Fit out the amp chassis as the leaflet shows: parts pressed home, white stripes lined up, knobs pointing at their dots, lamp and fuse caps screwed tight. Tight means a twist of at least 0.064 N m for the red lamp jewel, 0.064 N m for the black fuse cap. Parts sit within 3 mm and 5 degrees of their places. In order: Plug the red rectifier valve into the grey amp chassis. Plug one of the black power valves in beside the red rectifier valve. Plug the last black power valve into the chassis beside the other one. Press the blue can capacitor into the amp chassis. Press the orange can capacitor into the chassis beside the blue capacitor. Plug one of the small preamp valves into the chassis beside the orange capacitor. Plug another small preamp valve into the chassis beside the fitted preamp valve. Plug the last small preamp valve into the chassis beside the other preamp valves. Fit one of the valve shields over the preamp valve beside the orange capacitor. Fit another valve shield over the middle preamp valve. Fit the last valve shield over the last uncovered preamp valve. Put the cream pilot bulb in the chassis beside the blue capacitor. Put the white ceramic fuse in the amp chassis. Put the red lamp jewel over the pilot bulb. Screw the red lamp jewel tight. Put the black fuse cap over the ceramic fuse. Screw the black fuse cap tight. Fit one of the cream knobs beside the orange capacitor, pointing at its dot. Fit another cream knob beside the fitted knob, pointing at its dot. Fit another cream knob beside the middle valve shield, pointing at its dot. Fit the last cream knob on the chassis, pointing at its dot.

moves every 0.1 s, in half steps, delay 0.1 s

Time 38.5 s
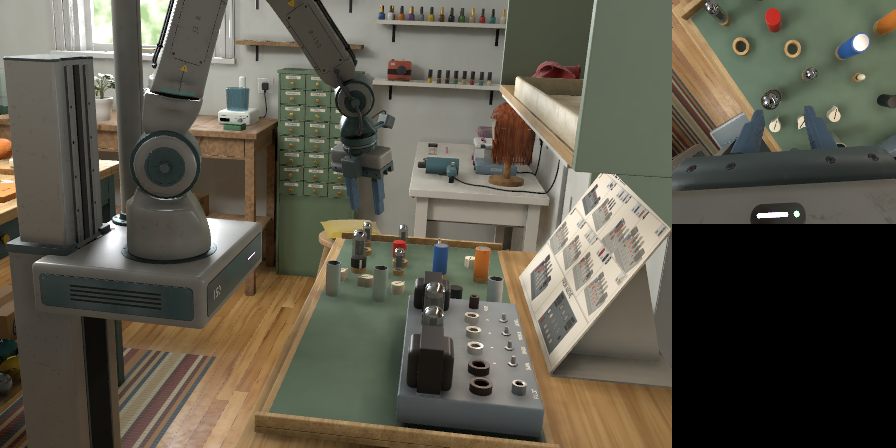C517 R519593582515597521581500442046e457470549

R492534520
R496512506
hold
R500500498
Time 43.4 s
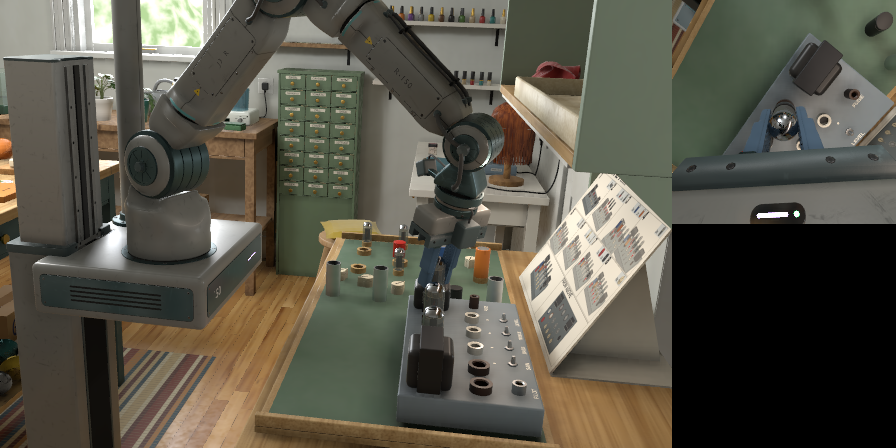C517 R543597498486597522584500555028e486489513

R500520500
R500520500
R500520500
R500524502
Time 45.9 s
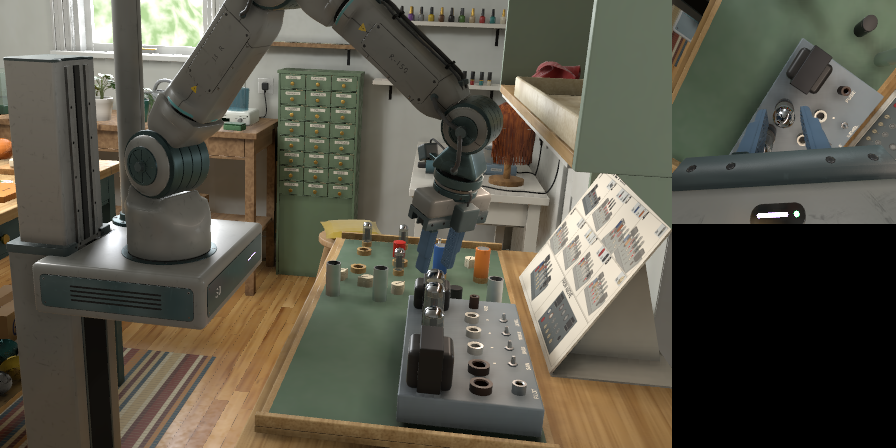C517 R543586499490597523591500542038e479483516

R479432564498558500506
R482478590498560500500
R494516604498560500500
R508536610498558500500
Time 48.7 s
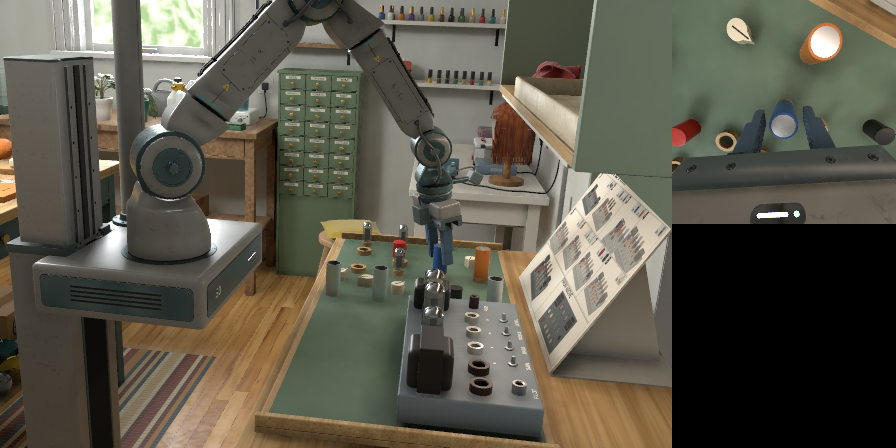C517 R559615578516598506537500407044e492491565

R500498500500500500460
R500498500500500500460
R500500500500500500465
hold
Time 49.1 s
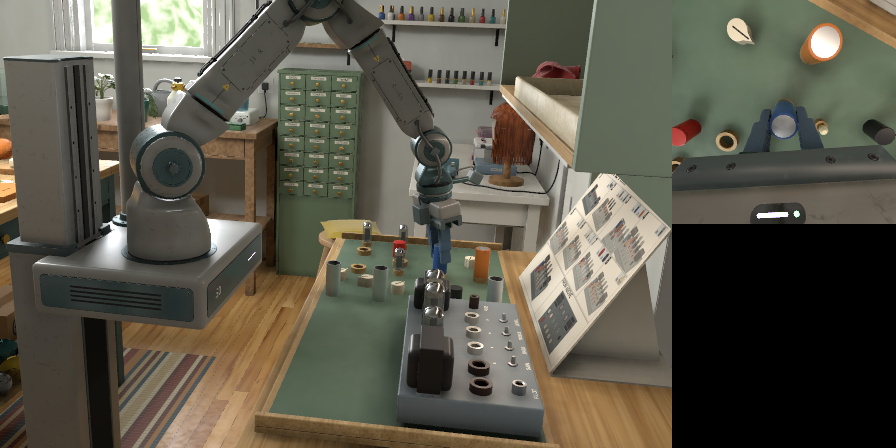C517 R559615578516599506537500407028e492491565

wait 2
R500470498500502500500
R500438494
R498408478500504500500
R497400458500506500500
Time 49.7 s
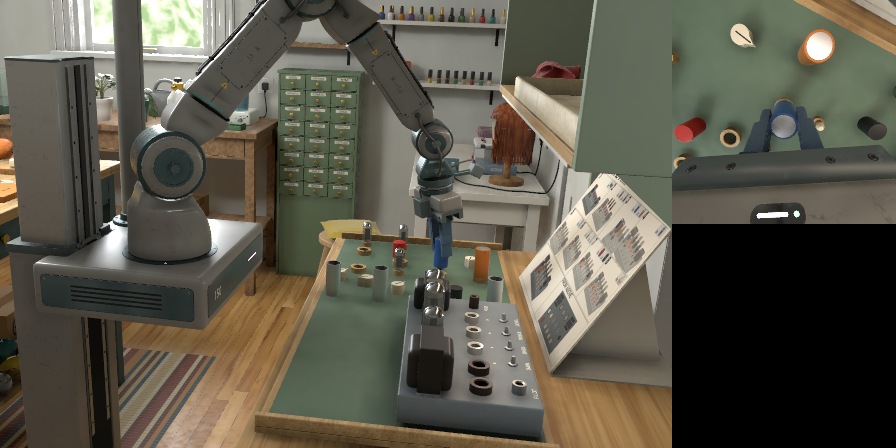C517 R559607577516598506536500407028e486486563

R498408430500506500500
R496428406500506500500e461468459
R496454390500506500500
R495474384500506500500
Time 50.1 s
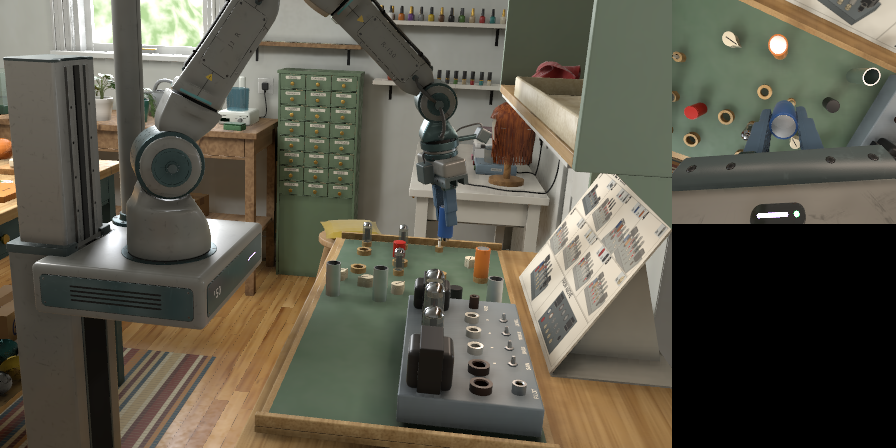C517 R558590562517598505532500405028e477479555

R495490378500506502500
R495498378500506500500
R495502378498508500500
R495502378498508500500
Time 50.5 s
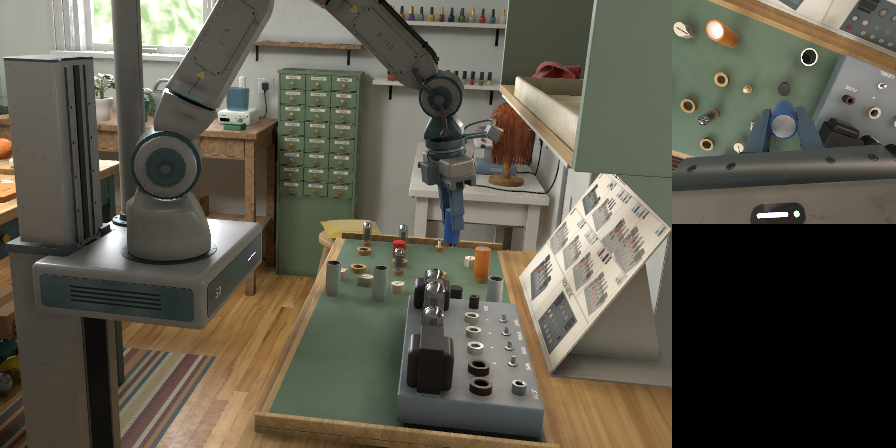C517 R557588537517598505528500404028e477478545

R495502378500506500500
R495504378500506500500
R495502378498506500500
R495502380498506500500
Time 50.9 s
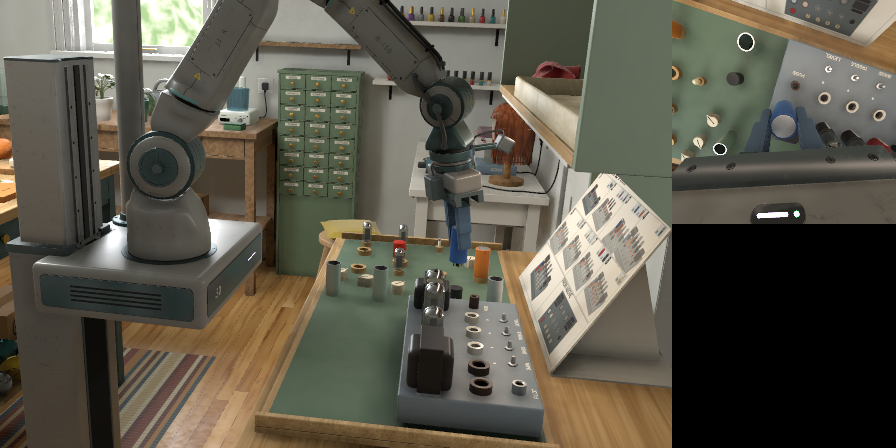C517 R556588512517598504523500403028e480480536

R495502380500506500500e523518455
R495504378500506500500
R495504378500506500500
R495504378498506500500
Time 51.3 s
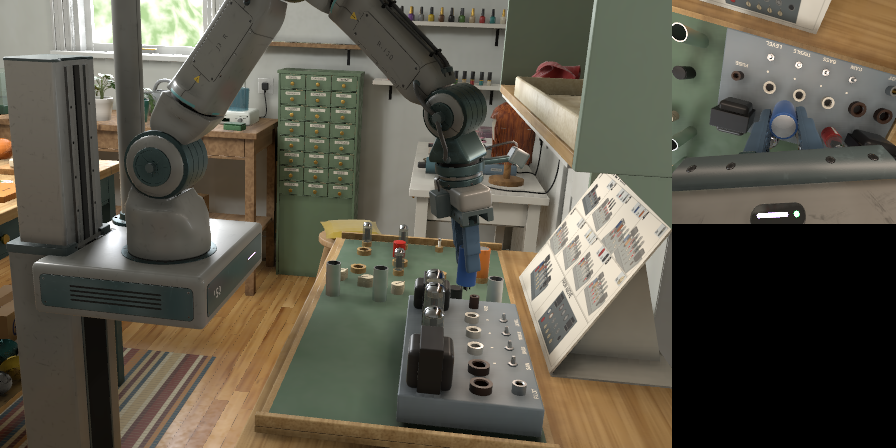C517 R555589487517599503519500402028e484484525

R495504378500508500500
R495508380500508498500
R495516380500506498500
R495526386498506500500
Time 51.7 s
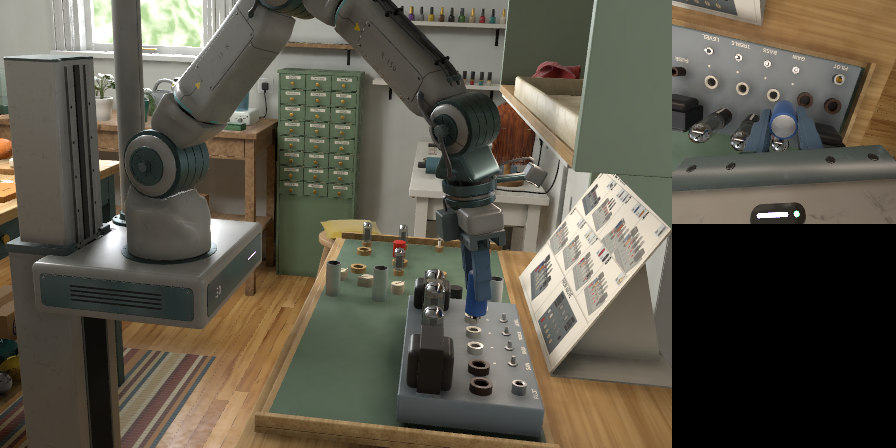C517 R554591462517598503514500401028e488491512

R498540416
R499546450498504500500
R500530478
R500510494
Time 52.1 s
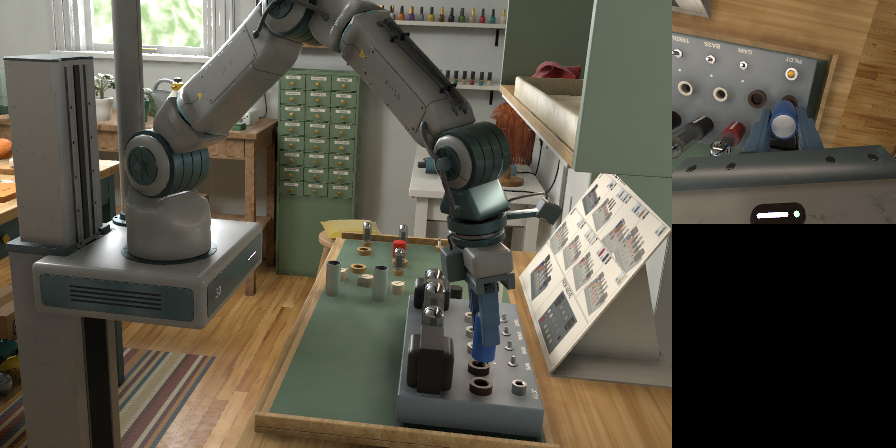C517 R553599447517599502511500401028e492498504

hold
hold
hold
hold
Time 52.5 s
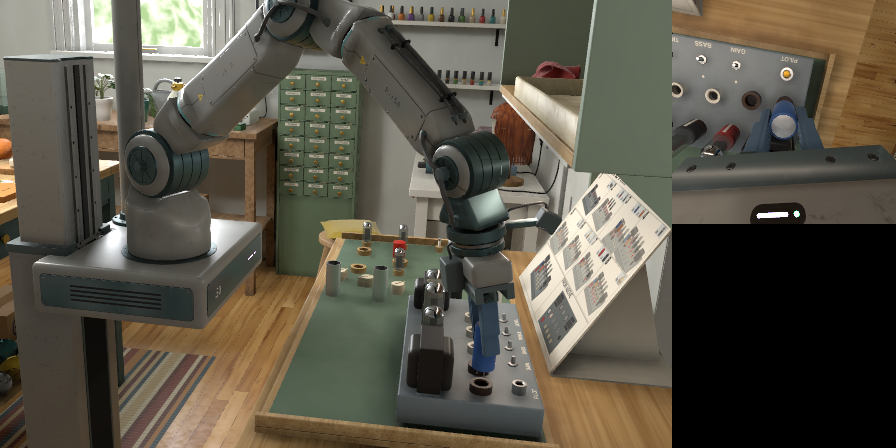C517 R553599446517599501511499401028e492498504

R498506498
R498514498
R498518498
R500518500
R500520500
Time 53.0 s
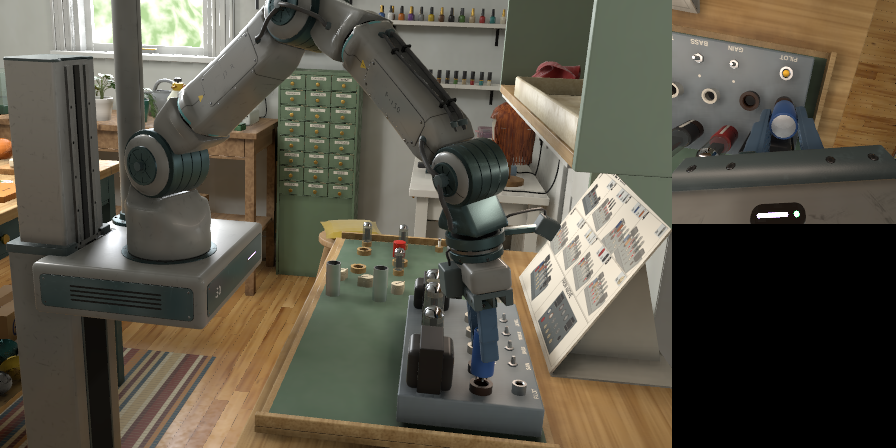C517 R553602446517599501511500401028e493500503

R500520502
R498524500
R498528500e510512498
R498528500e512514498
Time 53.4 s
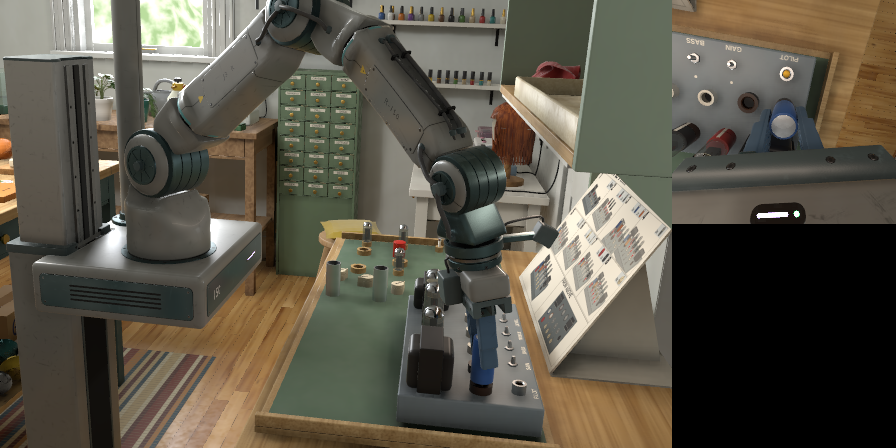C517 R553604446518598501511499401028e493500502

R498520500502500502500e508510500
hold
hold
R498512500
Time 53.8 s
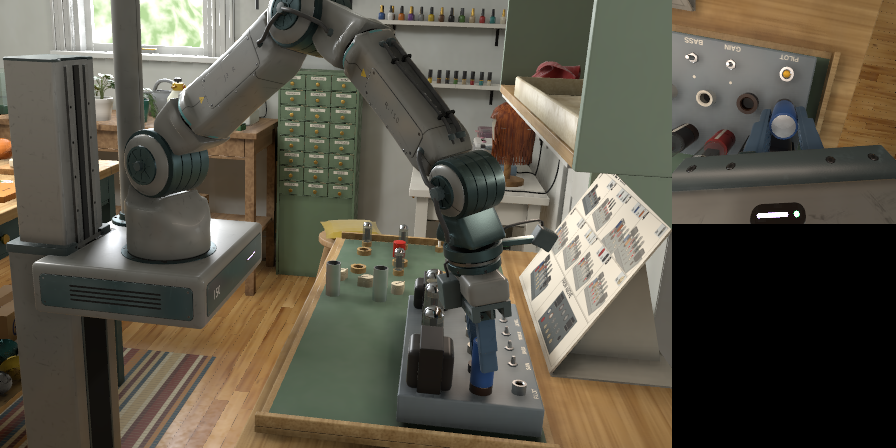C517 R553604446518598502511500401028e494501503

R498504500
R498500500
R498496500
hold
hold
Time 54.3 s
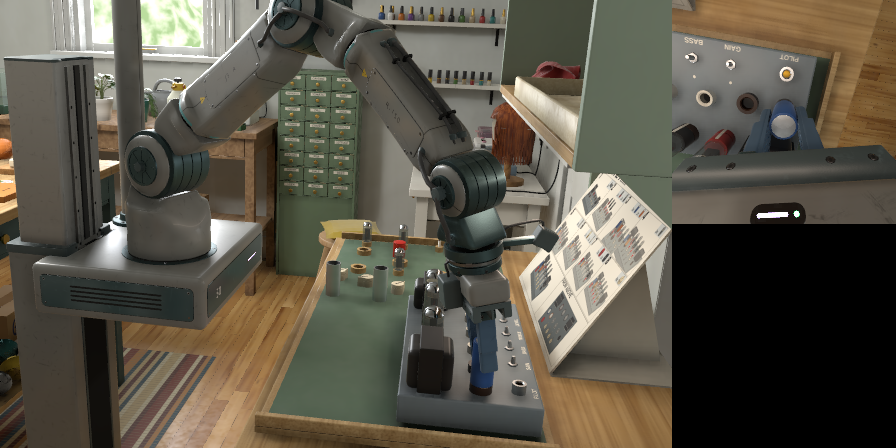C517 R553604446518598502511500401028e493501503

R498496500500500500510
hold
hold
R500500500
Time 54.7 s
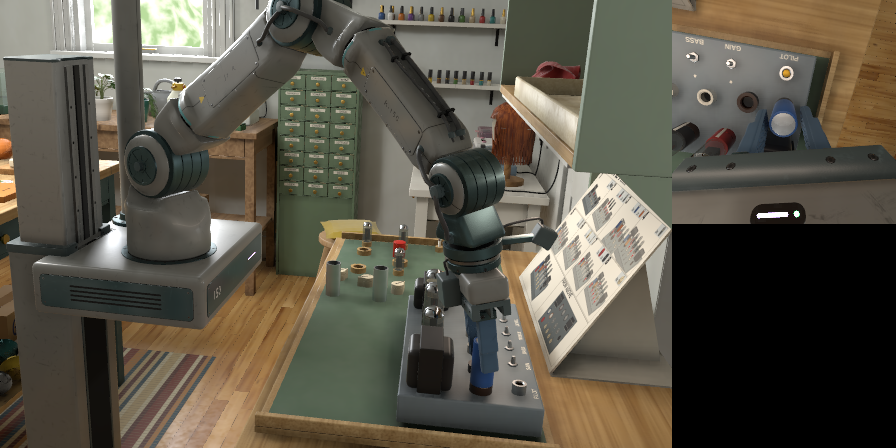C517 R552604446518598502511500401038e493500503

hold
hold
R500468500
R500432502500502500500
R498398510500504498500
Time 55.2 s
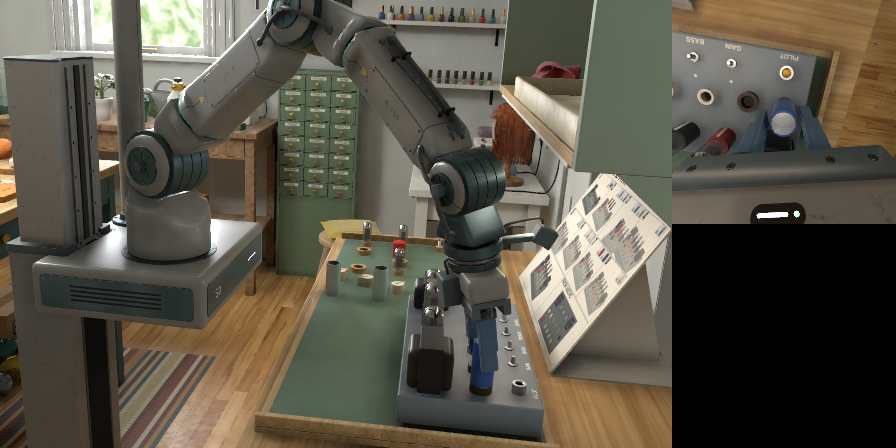C517 R553600446517598502511500401038e491498504

R497388524500504496500
R493400552500506496500
R488428582500506496500
R490470606502506496500
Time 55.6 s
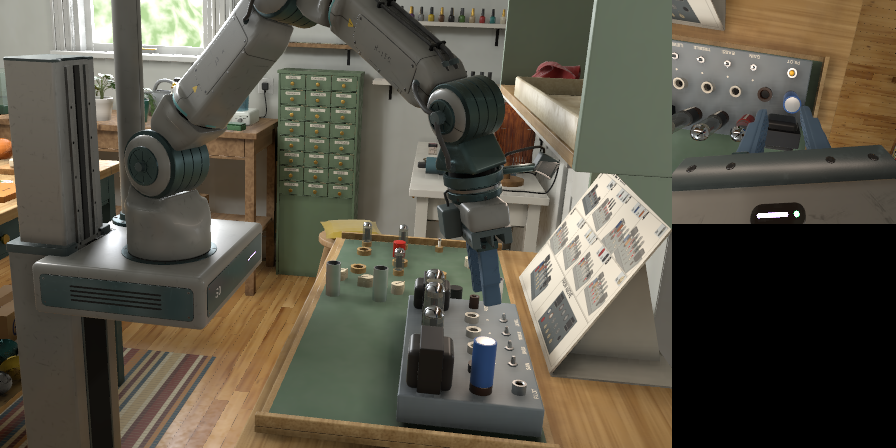C517 R551579453520598501507500400038e483486514

R495504618502506496506
R505524622502506498500
R513526624500506498500
R523526622500506496500
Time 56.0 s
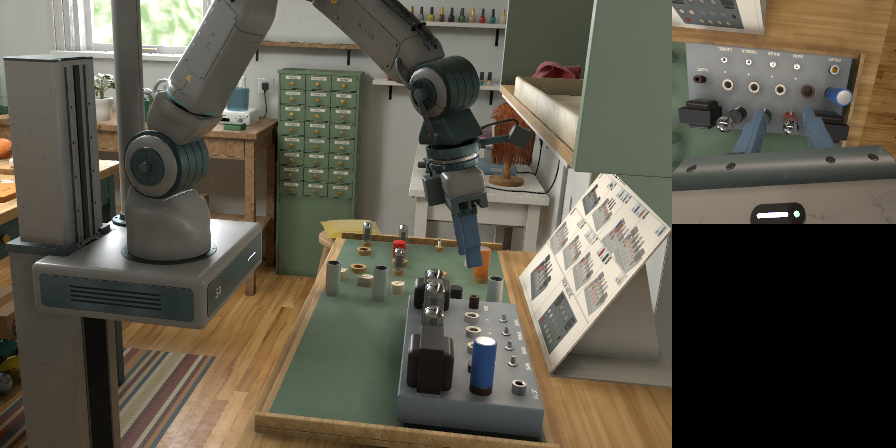C517 R551580477523597501503500400044e477479526

R527526621500506496500e501492554
R531526619502506496500e507498554
R535526621502506496500
R537526619500506496500
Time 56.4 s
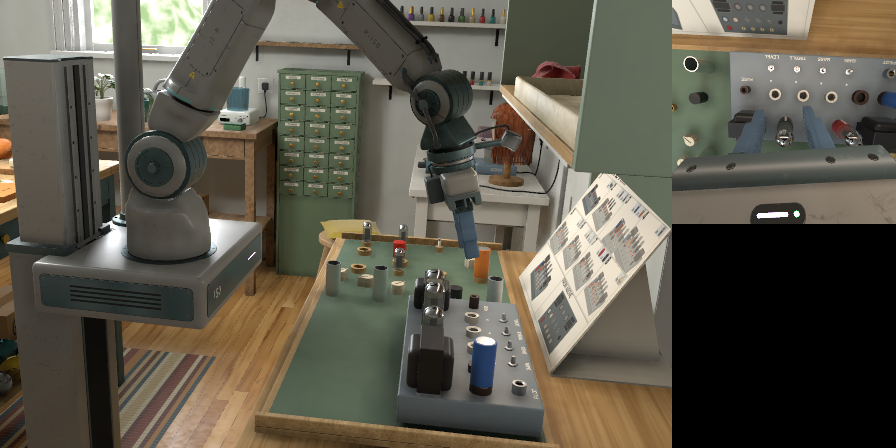C517 R557585502526597499498500400044e478478537

R537526619500506496500
R537526619500506496500
R535526619502506496500
R537524617502506494500
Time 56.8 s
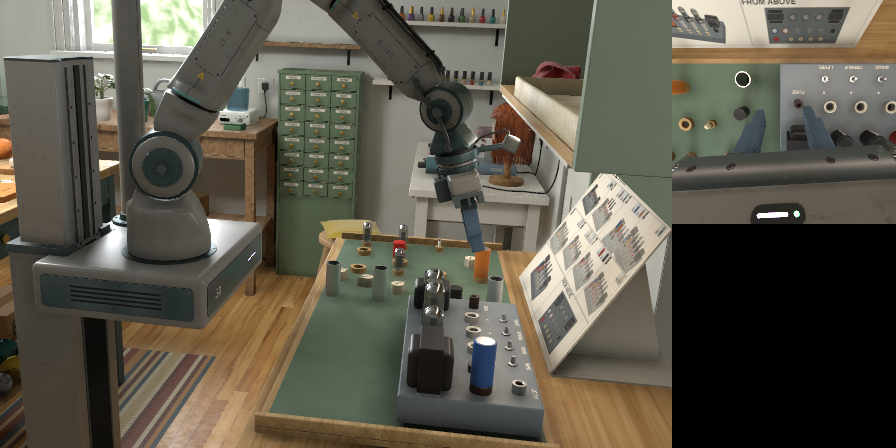C517 R565591527528596498494500400044e482481549

R537526617500506496500
R537526619500506496500
R535526619500506496500
R535524617500506494500
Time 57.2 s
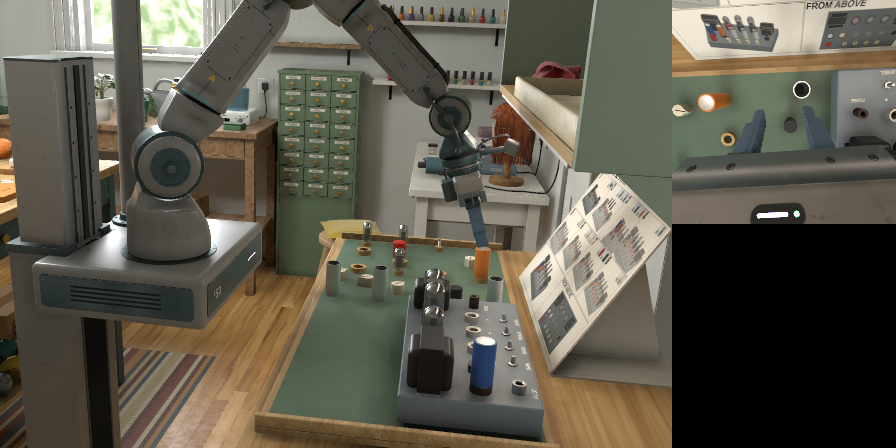C517 R573596551531595497489500401044e486486563

R535524613500504496500e516540582
R528526595500504496500
R522526570
R511516534
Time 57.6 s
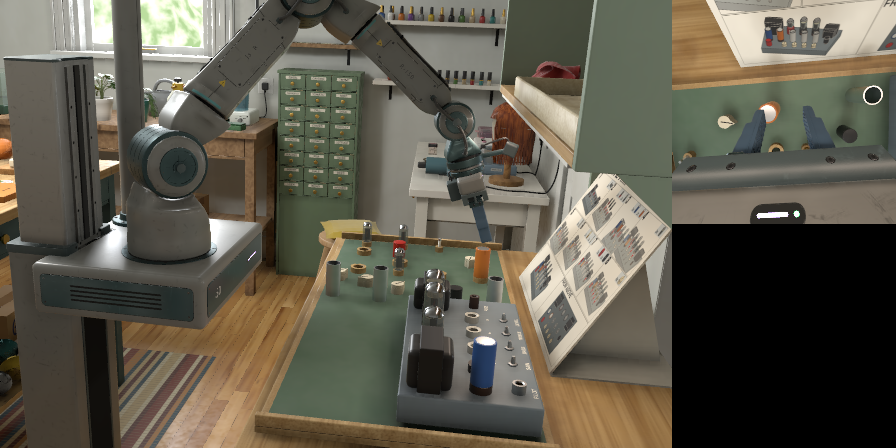C517 R579601573533594495486500401044e489494577

hold
hold
hold
R500500500
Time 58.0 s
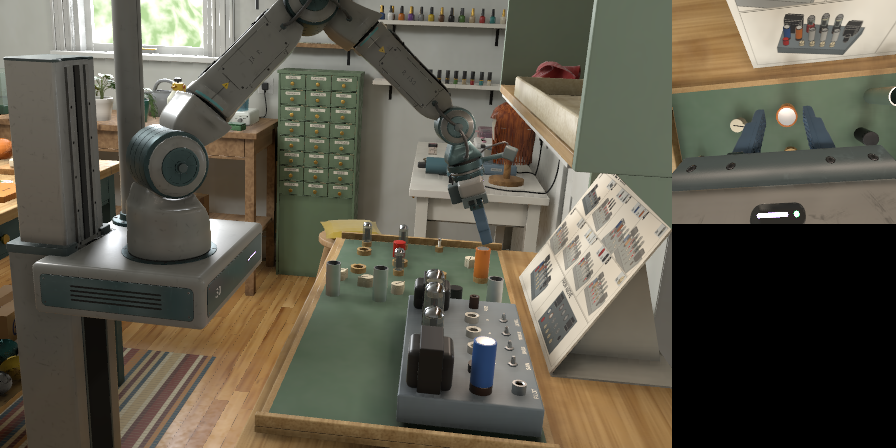C517 R580603575534594495486500401044e489494578

R500504500
R500522498
R498542496
R498554496
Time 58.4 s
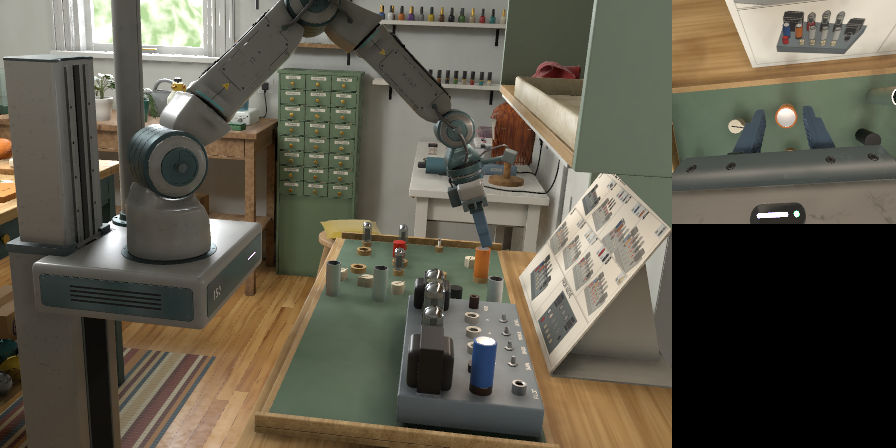C517 R580607575534594495486500401044e491496578

R500550498
R500536498
R498520500
hold
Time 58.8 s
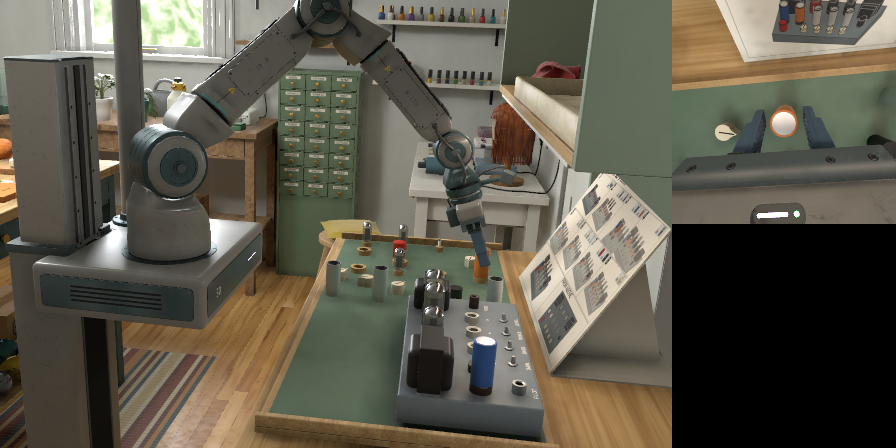C517 R580615575534594495486500401044e495500578

R500502500
hold
R500500500500502500460
R500500498500502500460
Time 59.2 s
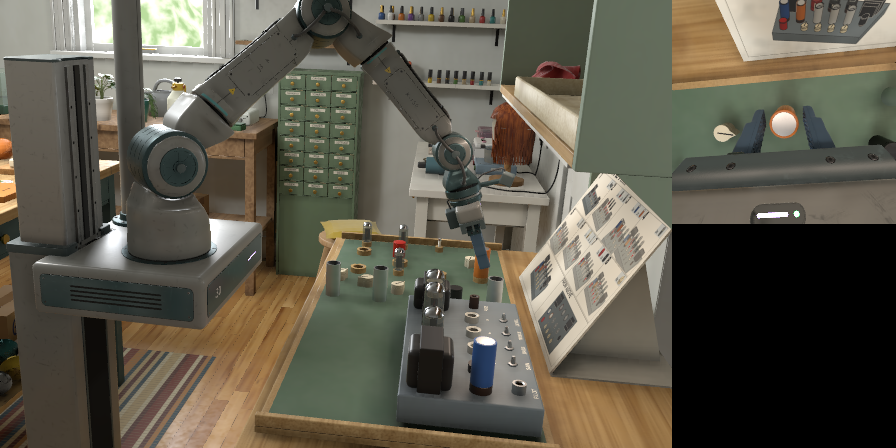C517 R580615575534594495485500401029e495500578

R498500498500500500471
R500500500
hold
hold
R500468496
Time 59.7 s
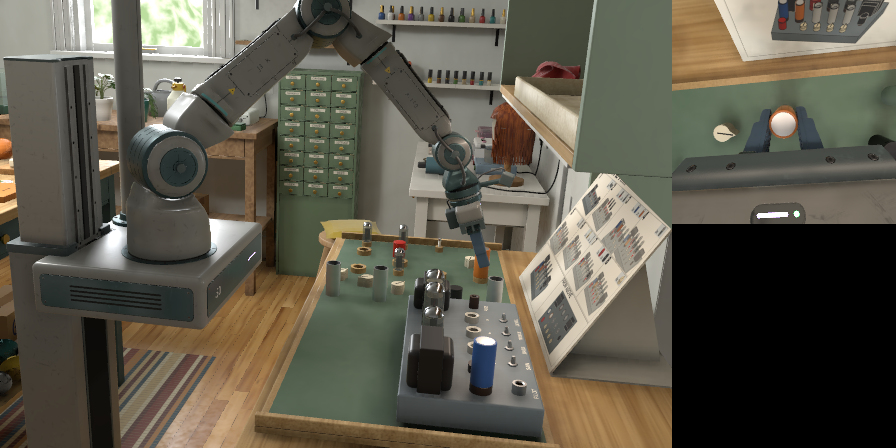C517 R580615575534594495485500401028e495500578

R498434490
R491410464
R485412438
R482430406
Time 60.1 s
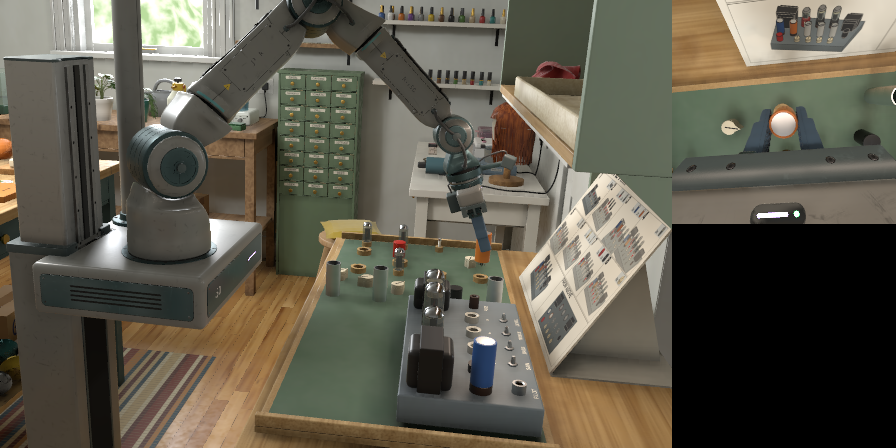C517 R579602570534594495485500401028e488491573

R477454388
R475478381
R475492377
R475500377
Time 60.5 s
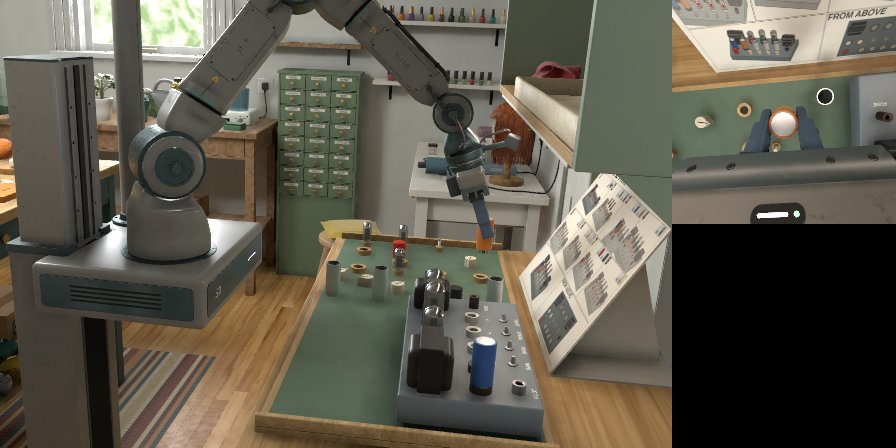C517 R574593548534594495485500401028e485484558

R475502375
R475504377
R473506377
R473506377e501500436
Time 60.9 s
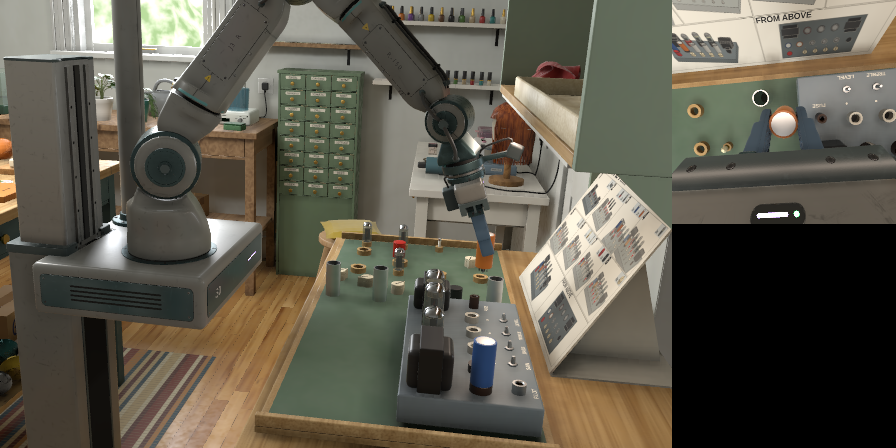C517 R569594522534594495485500401028e484482543

R475506377
R475506377498500500500
R473506377
R473504377
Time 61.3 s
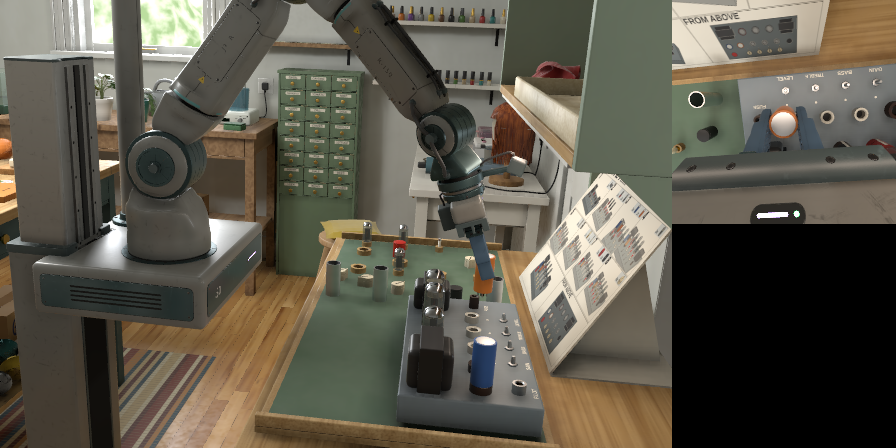C517 R563596497534594495485500401028e484483529

R475504377
R475506377
R475506381
R480508402
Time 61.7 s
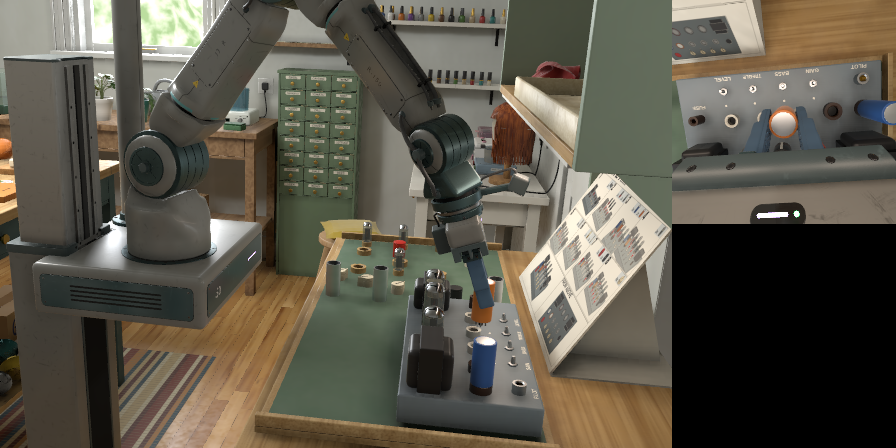C517 R558597471534594495485500401028e484486515

R484512428
R491510464
R498504488
hold
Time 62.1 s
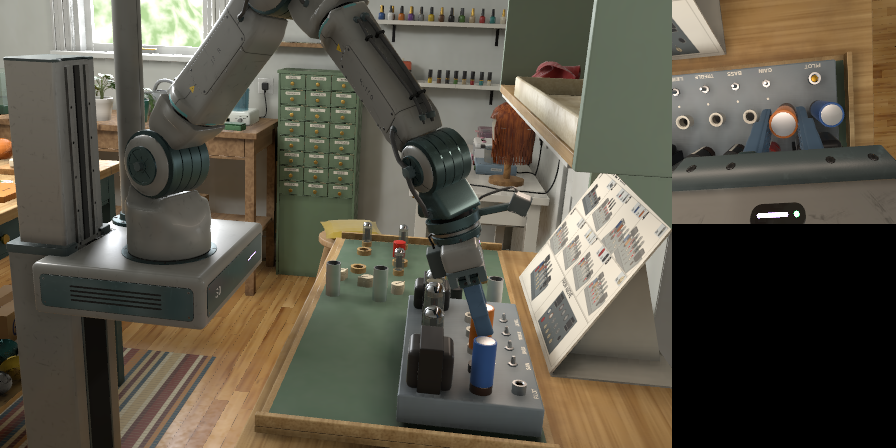C517 R555599459534594495485500401028e484489509

hold
hold
hold
R500508500
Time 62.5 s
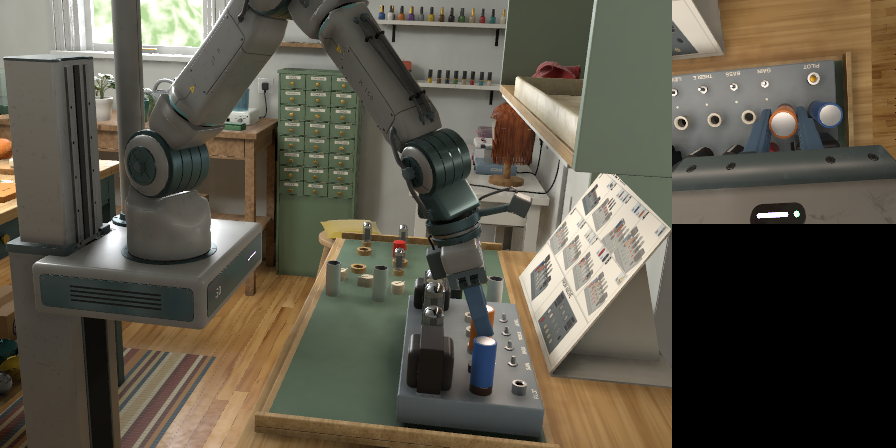C517 R555599459534594495485500401028e484489509

R502516500
R500520500
R500520500
R500518500
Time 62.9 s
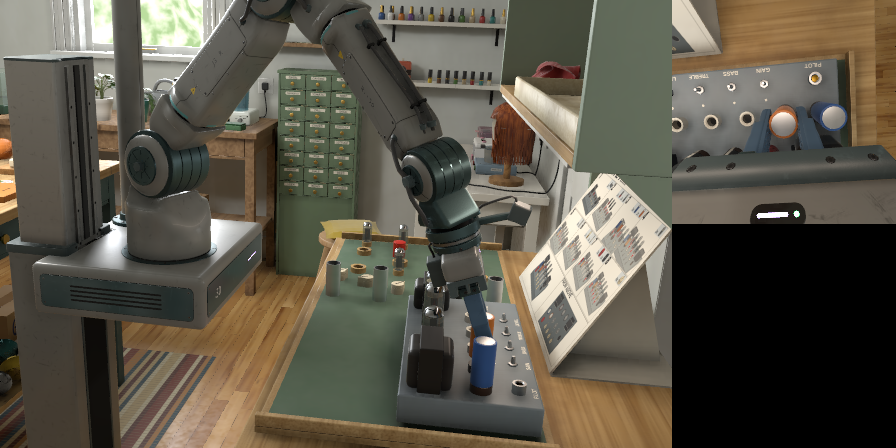C517 R555602459534594495485500401028e485490508

R498520500
R498524500
R500528500
R500528500
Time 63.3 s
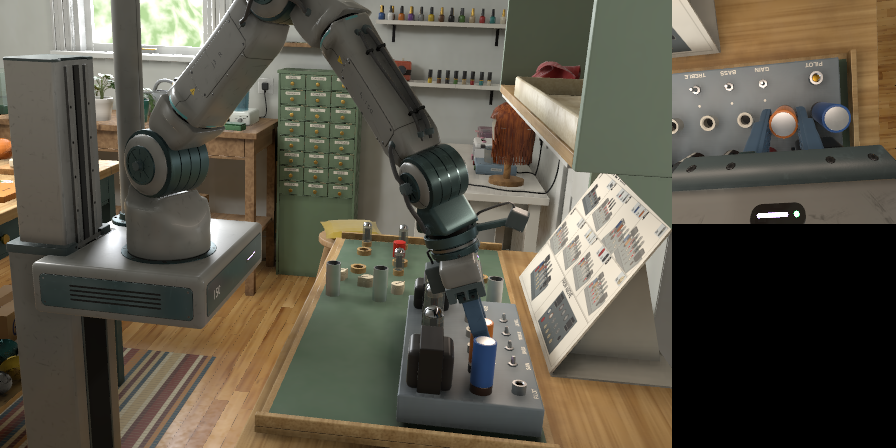C517 R555604459535594495485500401028e485491506

hold
hold
R498512500
R498504500
R498500500
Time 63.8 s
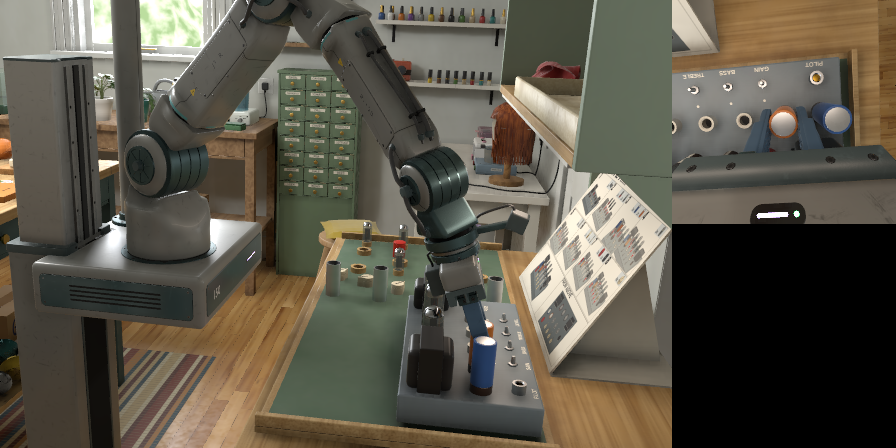C517 R555604459535594495485500401028e485491506

R498496500
hold
hold
R498496500500500500510
hold
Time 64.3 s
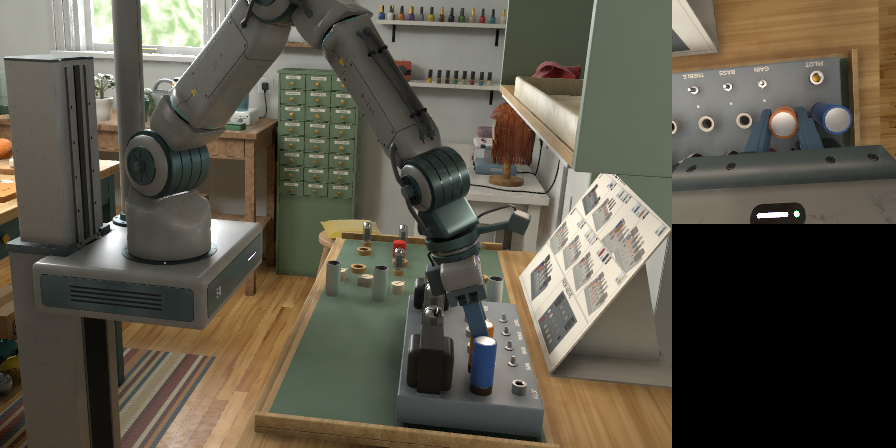C517 R555604459534594495485500401038e485491507

hold
hold
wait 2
R500470502
R500436502500500502500
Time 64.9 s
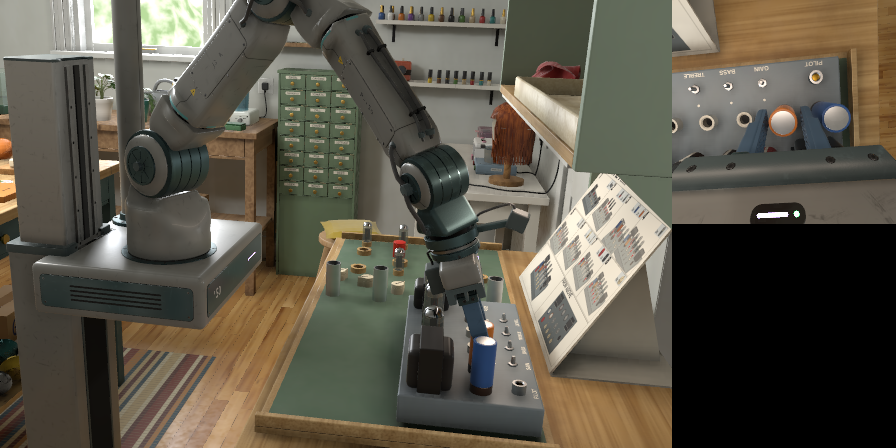C517 R555604459534594495485500401038e485490507

R502404508
R502394518500500504500e477464551
R509400540
R516420568502500504500
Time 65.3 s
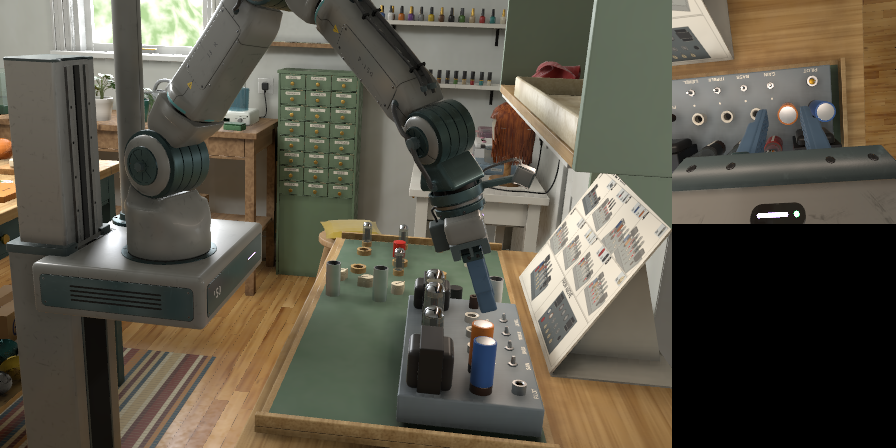C517 R556584461532594495485500401038e479483517

R518464594502500506500
R516504608
R509528616500500504500
R497530618500500504500
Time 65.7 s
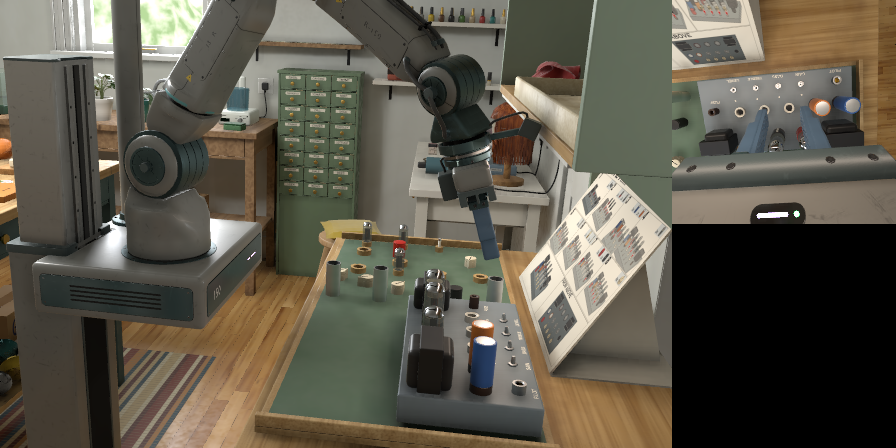C517 R559579481530595495485500401038e477479528

R489530618502500504500
R483530616502500506500
R479530615
R475530615500500504500
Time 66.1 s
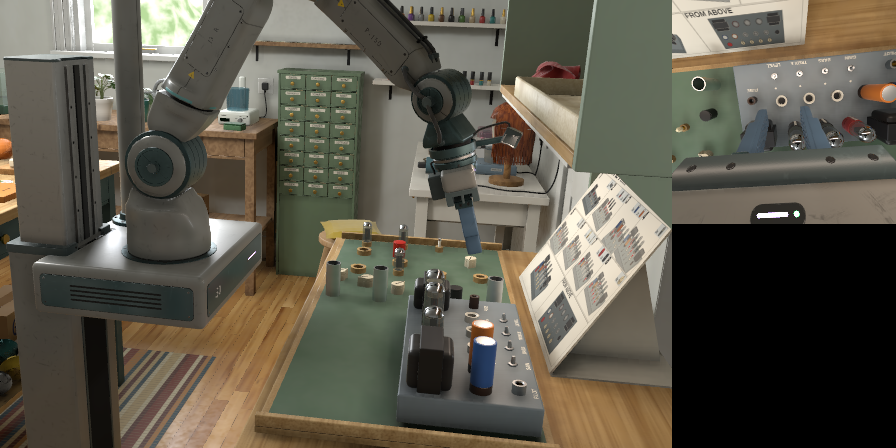C517 R557585505526596496485500401038e475477538

R473530615500500504500
R473530615502500506500
R473530615
R473530613502500504500
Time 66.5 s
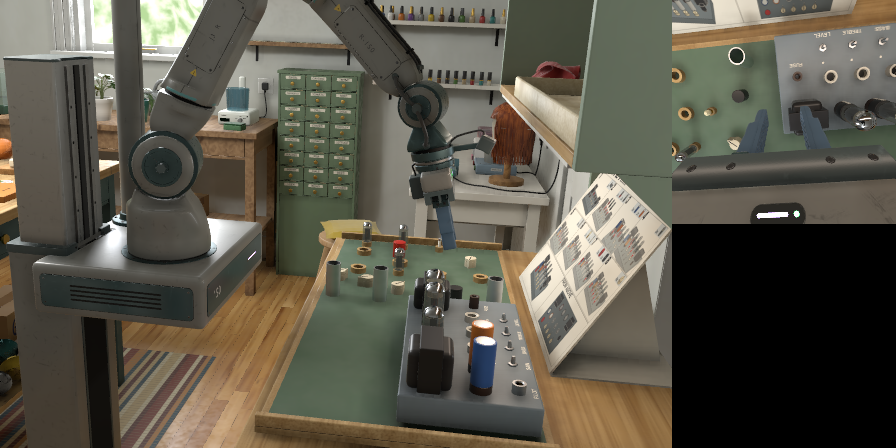C517 R551591528524597496485500401038e473475547

R471530615502500504500
R473530615502498506500
R473530615e497508558
R473528613500500504500
